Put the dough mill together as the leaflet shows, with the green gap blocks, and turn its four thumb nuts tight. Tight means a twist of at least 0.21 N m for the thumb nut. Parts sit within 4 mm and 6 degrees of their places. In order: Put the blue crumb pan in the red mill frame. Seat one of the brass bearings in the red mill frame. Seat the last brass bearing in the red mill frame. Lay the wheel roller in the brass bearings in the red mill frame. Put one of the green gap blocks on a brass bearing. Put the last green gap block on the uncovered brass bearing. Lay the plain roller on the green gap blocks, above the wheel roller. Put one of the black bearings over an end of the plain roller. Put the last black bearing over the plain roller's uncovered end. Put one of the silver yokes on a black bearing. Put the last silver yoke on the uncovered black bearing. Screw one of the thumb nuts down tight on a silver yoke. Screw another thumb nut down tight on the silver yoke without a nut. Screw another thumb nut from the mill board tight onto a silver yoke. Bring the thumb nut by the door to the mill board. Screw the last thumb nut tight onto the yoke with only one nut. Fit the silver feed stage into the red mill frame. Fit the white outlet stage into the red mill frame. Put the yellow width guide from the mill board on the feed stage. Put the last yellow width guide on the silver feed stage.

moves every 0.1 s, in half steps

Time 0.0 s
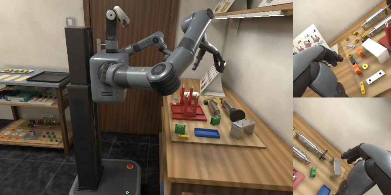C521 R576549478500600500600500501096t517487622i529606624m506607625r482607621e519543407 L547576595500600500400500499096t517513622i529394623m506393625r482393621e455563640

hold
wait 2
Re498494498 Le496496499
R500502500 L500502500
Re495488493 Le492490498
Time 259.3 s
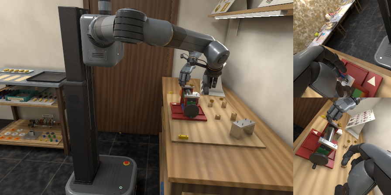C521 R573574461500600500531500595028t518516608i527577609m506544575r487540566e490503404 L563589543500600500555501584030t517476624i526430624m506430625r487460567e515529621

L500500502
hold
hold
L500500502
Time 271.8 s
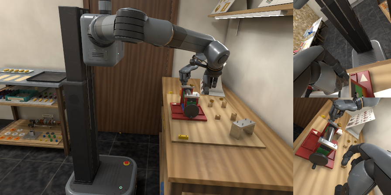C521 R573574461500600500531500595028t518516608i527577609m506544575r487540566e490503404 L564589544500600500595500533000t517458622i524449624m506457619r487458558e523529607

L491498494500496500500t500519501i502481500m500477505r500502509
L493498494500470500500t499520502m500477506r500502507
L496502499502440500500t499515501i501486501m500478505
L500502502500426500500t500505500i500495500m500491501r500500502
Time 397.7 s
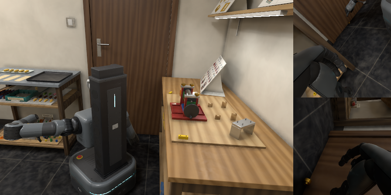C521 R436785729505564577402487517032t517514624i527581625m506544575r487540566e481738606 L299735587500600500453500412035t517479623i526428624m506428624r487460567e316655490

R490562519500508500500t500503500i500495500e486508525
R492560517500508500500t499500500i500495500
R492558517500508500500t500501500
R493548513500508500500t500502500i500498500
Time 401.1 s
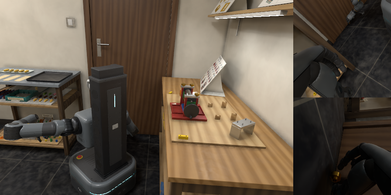C521 R436812747499565576403482514019t517522623i526571625m506544575r487540567e479735636 L299735587500600500453500412035t517479623i526428624m506428624r487460567e316655490

R499510512
R499510510
R499508510
hold
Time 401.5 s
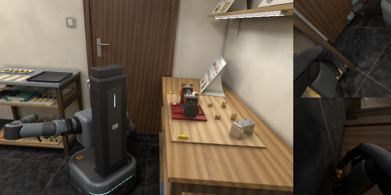C521 R436814749499565576403482514019t517522623i526571625m506544575r487540567e475736639 L299735587500600500453500412035t517479623i526428624m506428624r487460567e316655490

R500502502
hold
hold
Rt500503500i500499500
Rt500505500i500496500
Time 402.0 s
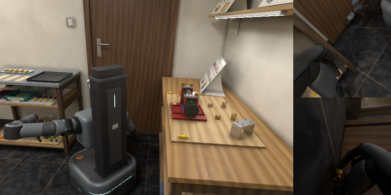C521 R436814749499565576403482514018t517523623i526570625m506544575r487540567e475736639 L299735587500600500453500412035t517479623i526428624m506428624r487460567e316655490

hold
Rt500504500i500496500
Rt500504500i500497500
Ri500496500
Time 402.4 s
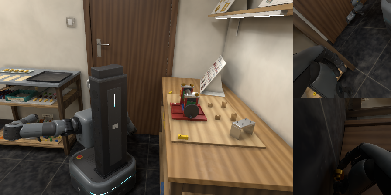C521 R436814749499565576403482514010t517528623i525566625m506544575r487540567e475736639 L299735587500600500453500412035t517479623i526428624m506428624r487460567e316655490

Rt500503500
Rt500503500i500496500
Rt500504500i500496500
Rt500504500i500496500
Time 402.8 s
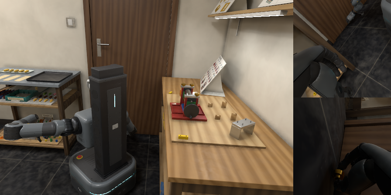C521 R436814749499565576403482514004t517532623i525561625m506544575r487540567e475736639 L299735587500600500453500412035t517479623i526428624m506428624r487460567e316655490

Rt500504500i500496500
Rt499500500i500499500
R500500500500498500500t501504499i500496499m500500499r500500499
Rt501508497i499492497m500500497r500500497
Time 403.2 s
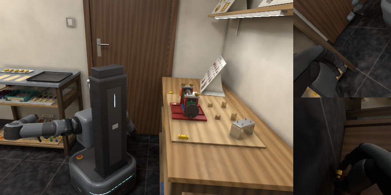C521 R436814749499565576402482513002t517533624i525560625m506544574r487540566e475736639 L299735587500600500453500412035t517479623i526428624m506428624r487460567e316655490

Rt501511496i499489496
Rt501510497i499490496m500500497r500500497
Rt501506499i499493498m500500497r500500497
Rt502503500i500496499m500500497r500500497
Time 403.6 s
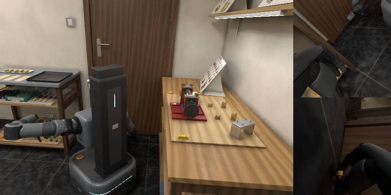C521 R436814749499565576402482513000t516535623i525558624m506544570r487540562e475736639 L299735587500600500453500412035t517479623i526428624m506428624r487460567e316655490

Ri500497499m500500497r500500497
R500498500m500500497r500501498
R500492496
R501486490
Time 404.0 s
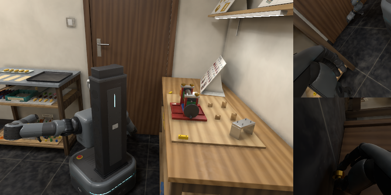C521 R436813749499565576402482513001t517534623i525559624m506544567r487541560e476735639 L299735587500600500453500412035t517479623i526428624m506428624r487460567e316655490

R501484488
R499482486
R499480486
R501482486
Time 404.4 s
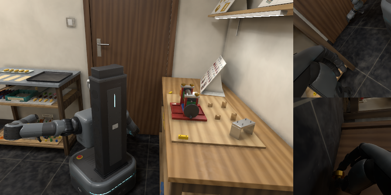C521 R436809746499565576402483513001t517534623i525559624m506544567r487541560e481734635 L299735587500600500453500412035t517479623i526428624m506428624r487460567e316655490

R499482488
R501484490
R501490494e520488502
Re512492503
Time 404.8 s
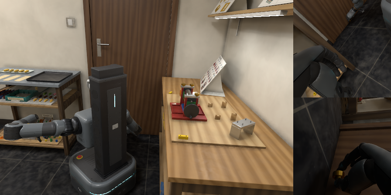C521 R436807744499565576402483513001t517534623i525559624m506544567r487541560e486732634 L299735587500600500453500412035t517479623i526428624m506428624r487460567e316655490

hold
hold
R505498486
R510496475
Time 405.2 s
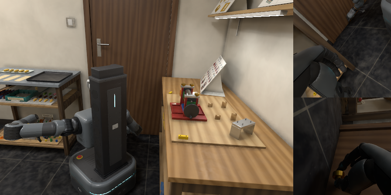C521 R437807742499565576402483513001t517534623i525559624m506544567r487541560e487732634 L299735587500600500453500412035t517479623i526428624m506428624r487460567e316655490

R515494465
R518492462
R520494458
R518494458
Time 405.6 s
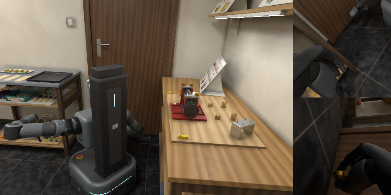C521 R441805733498565576402483513001t517534623i525559624m506544567r487541560e494730627 L299735587500600500453500412035t517479623i526428624m506428624r487460567e316655490

R516494463
R513494471
R508496485
hold
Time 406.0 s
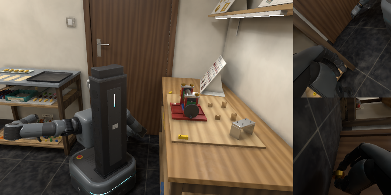C521 R443804728498565576402483513001t517534623i525559624m506544567r487541560e497728621 L299735587500600500453500412035t517479623i526428624m506428624r487460567e316655490

hold
R500500500
hold
hold
R500496500 L500496500
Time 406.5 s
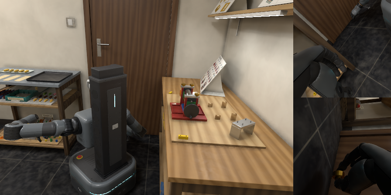C521 R443804728498565576402482513001t517534623i525559624m506544567r487541560e497728621 L299735587500600500453500412035t517479623i526428624m506428624r487460567e316655490

R500490500e505484507 L500490500e500490500
R500484500e504478504 L500484500e500482500
R500476500e500474502 L500478500e500476500
R498472500e498470500 L500472500e500472500
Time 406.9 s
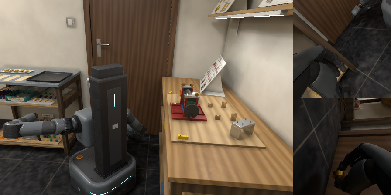C521 R443801728498565576402482513001t517534623i525559624m506544567r487541560e498724622 L299732587500600500453500412035t517479623i526428624m506428624r487460567e316652490

R500464500e498464500 L500464500e500464500
R500460500e500460500 L500460500e500458500
R500452500e508452503 L500454500e502456500
R500446500e515444508 L500448500e502456498
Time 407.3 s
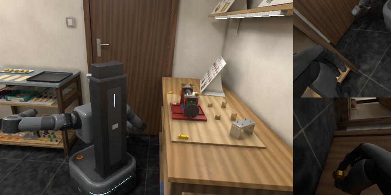C521 R443792728498565576402482513001t517534623i525559624m506544567r487541560e498715622 L298723587500600500453500412035t517479623i526428624m506428624r487460567e316643490

R500450498e512448505 L500450500e502456498
R500458500e502458500 L500458500e500458500
R500462500e498462498 L500462500e500460500
R500460500e498460500 L500460500e500460500
